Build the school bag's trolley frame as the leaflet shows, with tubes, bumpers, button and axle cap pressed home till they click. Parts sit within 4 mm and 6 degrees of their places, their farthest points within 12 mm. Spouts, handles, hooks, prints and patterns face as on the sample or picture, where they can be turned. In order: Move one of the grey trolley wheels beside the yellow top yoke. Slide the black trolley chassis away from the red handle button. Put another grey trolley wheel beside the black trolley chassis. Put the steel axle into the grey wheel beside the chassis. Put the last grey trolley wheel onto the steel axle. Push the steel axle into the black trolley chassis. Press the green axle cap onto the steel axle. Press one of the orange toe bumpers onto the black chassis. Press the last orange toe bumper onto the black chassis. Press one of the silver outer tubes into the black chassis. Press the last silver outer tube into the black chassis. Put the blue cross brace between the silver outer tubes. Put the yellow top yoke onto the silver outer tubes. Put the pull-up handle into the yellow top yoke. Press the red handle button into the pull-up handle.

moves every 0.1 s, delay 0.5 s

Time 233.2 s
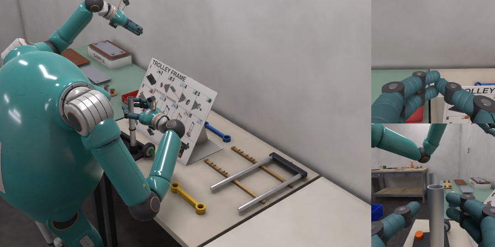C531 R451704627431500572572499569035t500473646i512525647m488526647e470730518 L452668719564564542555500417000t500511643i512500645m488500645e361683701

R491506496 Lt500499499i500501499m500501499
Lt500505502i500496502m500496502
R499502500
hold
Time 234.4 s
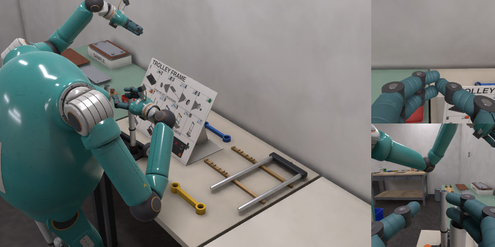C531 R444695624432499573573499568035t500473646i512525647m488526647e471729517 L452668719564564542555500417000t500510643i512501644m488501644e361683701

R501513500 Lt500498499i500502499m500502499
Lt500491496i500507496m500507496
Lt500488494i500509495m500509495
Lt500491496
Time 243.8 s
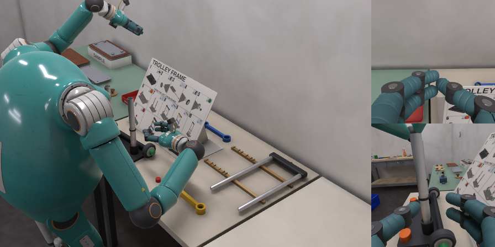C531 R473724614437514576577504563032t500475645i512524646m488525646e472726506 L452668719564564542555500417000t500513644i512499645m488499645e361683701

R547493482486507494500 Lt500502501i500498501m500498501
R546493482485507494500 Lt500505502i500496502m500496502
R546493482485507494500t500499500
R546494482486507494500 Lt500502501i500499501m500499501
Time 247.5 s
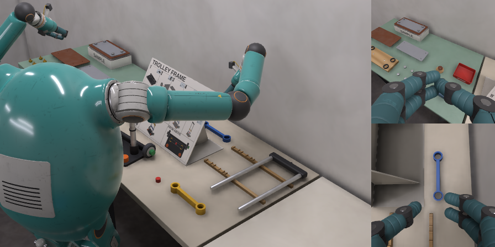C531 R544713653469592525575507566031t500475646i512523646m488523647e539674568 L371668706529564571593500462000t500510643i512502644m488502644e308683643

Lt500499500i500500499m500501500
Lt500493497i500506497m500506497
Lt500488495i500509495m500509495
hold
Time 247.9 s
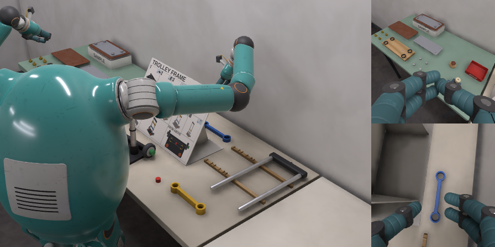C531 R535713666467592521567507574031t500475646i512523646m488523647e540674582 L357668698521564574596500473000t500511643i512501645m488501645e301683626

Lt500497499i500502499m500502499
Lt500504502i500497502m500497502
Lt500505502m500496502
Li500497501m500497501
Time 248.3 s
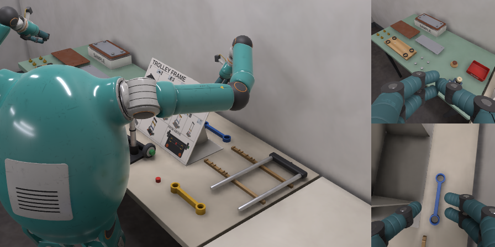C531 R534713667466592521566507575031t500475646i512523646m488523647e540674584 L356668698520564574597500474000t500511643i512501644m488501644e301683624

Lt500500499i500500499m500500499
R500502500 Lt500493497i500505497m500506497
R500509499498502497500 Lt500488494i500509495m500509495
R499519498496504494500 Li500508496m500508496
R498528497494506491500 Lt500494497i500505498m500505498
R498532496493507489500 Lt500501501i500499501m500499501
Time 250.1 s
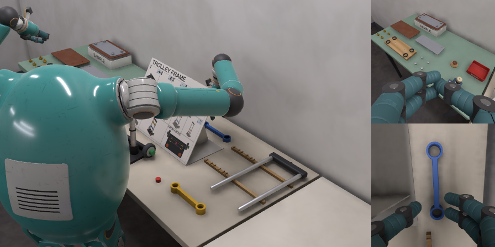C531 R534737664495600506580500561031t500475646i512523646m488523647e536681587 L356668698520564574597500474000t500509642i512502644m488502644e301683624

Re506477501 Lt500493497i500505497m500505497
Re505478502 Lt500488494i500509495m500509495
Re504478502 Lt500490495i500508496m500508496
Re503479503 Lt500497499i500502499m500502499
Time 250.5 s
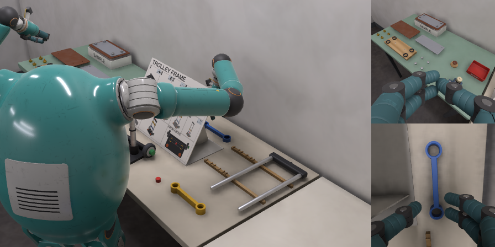C531 R534738664496600506579500561031t500475646i512523646m488523647e536681587 L356669698520564574597500474000t500513644i512500645m488500645e301683624

Re501479503 Lt500504502i500497502m500497502
Re500480504 Lt500505502i500496502m500496502
Re499480505
R500501500500499500500e499481505 Lt500499500i500500499m500500499
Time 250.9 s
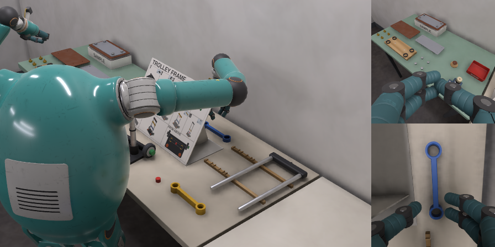C531 R534738664496600505580500560031t500475646i512523646m488523647e539672587 L356669698520564574597500474000t500509642i512502644m488502644e301683624

R500499501e498480505 Lt500492497i500505497m500505497
Re497481506 Lt500488494i500509495m500509495
R500498500e496482506 Lt500490495i500508497m500508497
Re495483507 Lt500497499i500502500m500502500
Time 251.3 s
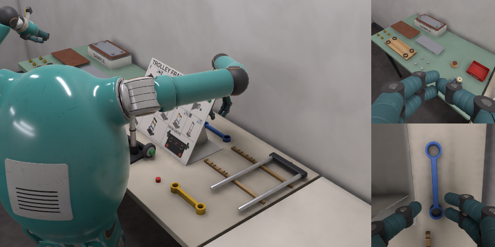C531 R534737664496600506580500560031t500475646i512523646m488523647e540662589 L356668698520564574597500474000t500513644i512500645m488500645e301683624

Re495483507 Lt500504502i500497502m500497502
R500500500e494484508 Lt500505502
Re493484508 Li500497501m500497501
R501498500e492483508 Lt500500499i500500499m500500499
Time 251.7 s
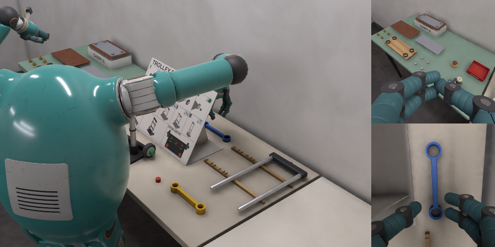C531 R534738664496600506580500561031t500475646i512523646m488523647e539654591 L356668698520564574597500474000t500509642i512502643m488502643e301683624

Re492485509 Lt500493497i500505498m500505498
Re491486509 Lt500488495i500509496m500509496
R500500500e490486510
Re489486510 Lt500494498i500504498m500504498
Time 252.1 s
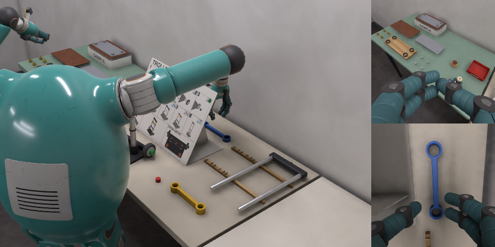C531 R534738664496600506580500560031t500475646i512523646m488523647e536647594 L356669698520565574597500474000t500513644i512500645m488500645e301684624

Re489488510 Lt500501500i500499500m500499500
R500499500500500499500 Lt500505502i500496502m500496502
R500500500
Lt500503501
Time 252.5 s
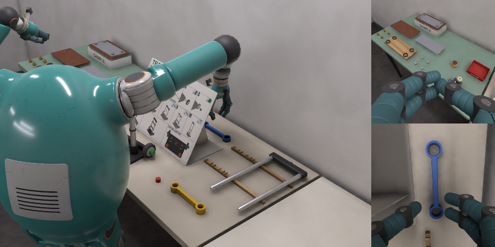C531 R534738664495600506580500560031t500475646i512523646m488523647e533640598 L356668698520564574597500474000t500510643i512502644m488502644e301683624

Lt500496498i500503498m500503498
Lt500489495i500508496m500508496
R500502500 Lt500488494i500509495m500509495
R501512500 Lt500491496
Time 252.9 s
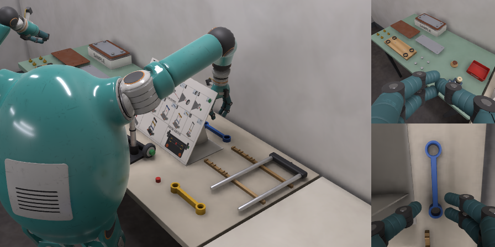C531 R534738664496600506580500560031t500475646i512523646m488523647e528635601 L356669698520565574597500474000t500512644i512500645m488500645e301683624

R503524500500500501500e505524501 Lt500498499i500502499m500502499
R503533500e507533500 Lt500505502i500497502m500497502
R504534500e505533501 Li500496502m500496502
R502528501500500500500e501526503
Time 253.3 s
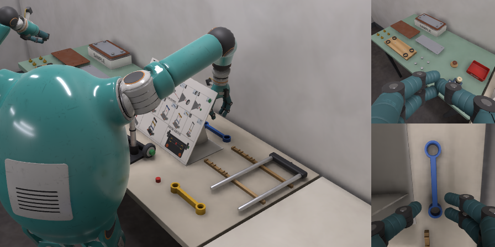C531 R534738664496600506580500560031t500475646i512523646m488523647e528635601 L356668698520564574597500474000t500510643i512502644m488502644e301683624

R501520501 Lt500499500i500500499m500500499
R500516500 Lt500493497i500506497m500506497
R500514500 Lt500488495i500509495m500509495
R500508500
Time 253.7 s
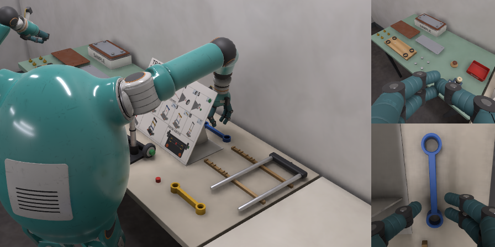C531 R535749664495600505580500560031t500475646i512523646m488523647e530643602 L356669698520564574597500474000t500511643i512501645m488501645e301683624

Lt500497499i500502499m500502499
Lt500504502i500497502m500497502
Lt500505502
Rt500504500i500496500m500496500
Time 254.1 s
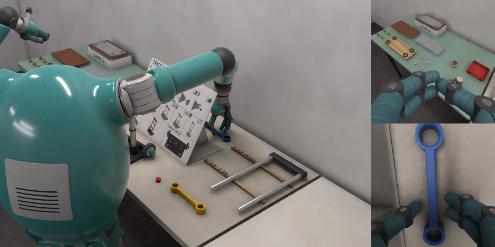C531 R536757664496600505580500560031t500475646i512523646m488523647e530652603 L356668698520564574597500474000t500511643i512501644m488501644e301683624

R498501501500501500500t500505500m500495500 Lt500500499i500500499m500500499
R497501502500502500500t500505500i500496500 Lt500493497i500505497m500505497
Rt500505500i500496500m500495500 Lt500488494i500509495m500509495
Rt500505500i500496500m500495500
Rt500505500i500496500 Lt500497499i500502499m500502499
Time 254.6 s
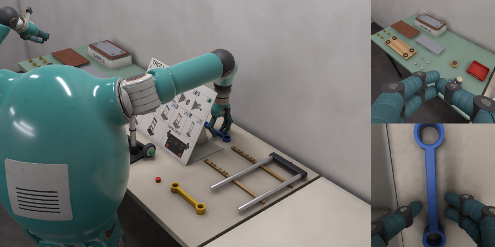C531 R536759664496600505580500560031t500475646i512523646m488523646e529654603 L356668698520564574597500474000t500512644i512500645m488500645e301683624

Rt500505500i500496500m500495500 Lt500504502i500497502m500497502
Rt500505500i500496500m500495500 Lt500505502i500496502m500496502
Rt500505500i500496500m500495500
Rt500503500i500495500m500495500 Lt500499500i500500499m500499500
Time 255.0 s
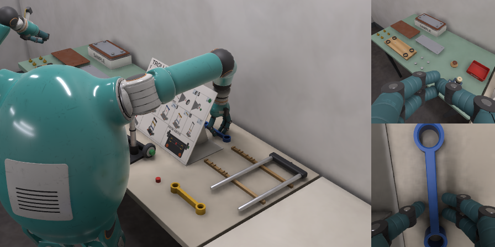C531 R535759664496600505581500559021t500481646i512519646m488519646e529654604 L356669698520564574597500474000t500510643i512502644m488502644e301683624

Rt500500499i500498500m500500499 Lt500492497i500505497m500505497
Rt500510495i500494497m500493497 Lt500488495i500509496m500509496
Rt500519490i500487494m500486494
Rt500526486i500482491m500481491 Lt500497499i500502499m500503499
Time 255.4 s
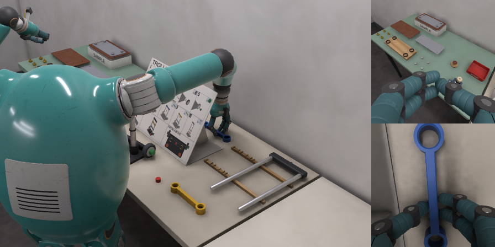C531 R535759664496600506581500559011t500486646i512515646m488514647e529654604 L356669698520564574597500474000t500512644i512500645m488500645e301683624

Rt500524487 Lt500504502i500497502m500497502
R500499500m500481492 Lt500505502i500496502
R500492500 Lt500504501m500497501
R501483500 Lt500500499i500500499m500500499
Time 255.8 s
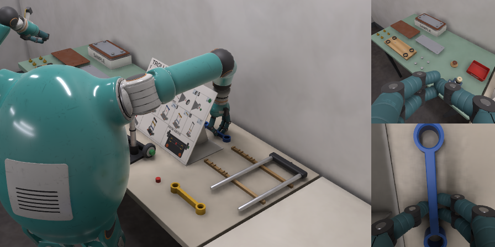C531 R535759664496600505581500559008t500488645i512512646m488513646e529654604 L356669698520564574597500474000t500509643i512502644m488502644e301683624

R501473500500499501500 Lt500492497i500506497m500505497
R501466501501498502500 Lt500488494i500509495m500509495
R501458502502497504500e507476487 Lm500508496
R502453502502496506500e507475485 Lt500497499i500502499m500502499
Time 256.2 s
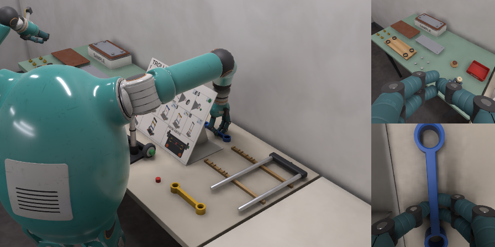C531 R535758664496600505581500559006t500489645i512512646m488512646e529654604 L356669698520564574597500474000t500513644i512499645m488500645e301683624

R502450503503496506500 Lt500505502i500497502m500497502
R501450502503496506500
R501448503503496506500 Lm500497501
R502449503502495506500 Lt500499500i500500499m500500499
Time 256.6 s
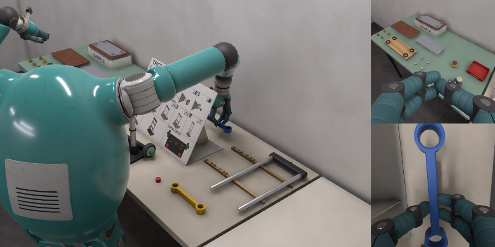C531 R535746665494600507580501561006t500489645i512512646m488512646e532647601 L356668698520564574597500474000t500509642i512502644m488502644e301683624

R501450503502495506500e500484491 Lt500493497i500505497m500505497
R499450502503496505500 Lt500488495i500509496m500509496
R492450499502497504500
R484454495501497503500 Lt500497499i500502499m500502499
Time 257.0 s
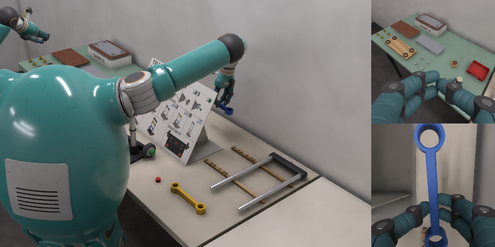C531 R536723666484598511575505566006t500489645i512512646m488512646e535637593 L356668698520564574597500474000t500513644i512500645m488500645e301683624

R473462490500498500500 Lt500504502i500497502m500497502
R463472486499499498500e499479484 Lt500505502i500496502m500496502
R457480483498500496500 Li500497501
R454486482498501495500 Lt500500499i500500499m500500499
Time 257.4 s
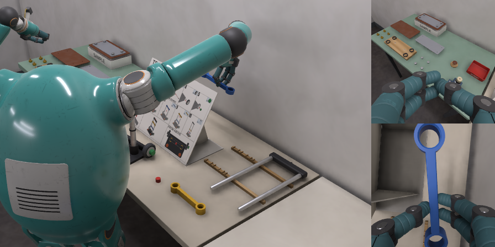C531 R535701667475596514570508571006t500489645i512512646m488512646e536630588 L356669698520564574597500474000t500510643i512502644m488502644e301683624

R453489482498501494500 Lt500492496i500505497m500505497
R453490483497501494500 Lt500487494i500509495m500509495
R452491486497501495500e488483506 Li500508496
R450492489498501496500 Lt500494498i500505498m500505498
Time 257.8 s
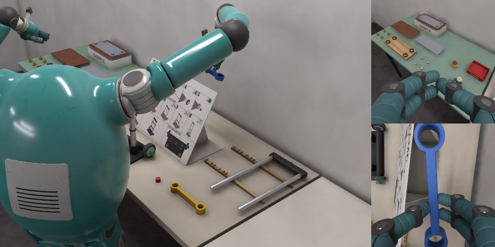C531 R522685662475596513568508573006t500489645i512512646m488512646e536622582 L356669698520564574597500474000t500513644i512500646m488500645e301683624

R449494494498501497500t500522488i500482491m500481491 Lt500501501i500499501m500500501
R448497498498501497500 Lt500505502i500497502m500497502
R448498502499501498500e474485525
R449499505e471487526 Li500498501
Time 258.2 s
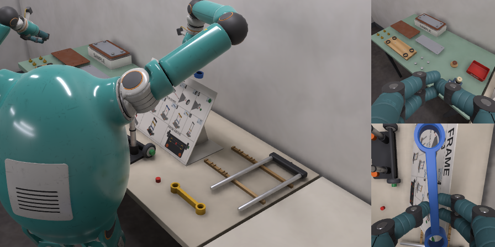C531 R501681654485598509570504572006t500489645i512512646m488512646e535616579 L356668698520564574597500474000t500509642i512502644m488502644e301683624

R449500506499500499500e468489528 Lt500499500i500500499m500500499
R449498507500500498500e464489527 Lt500493497i500505497m500505497
R450502506499501498500e463493527 Lt500488494i500509495m500509495
R451498507e463493522
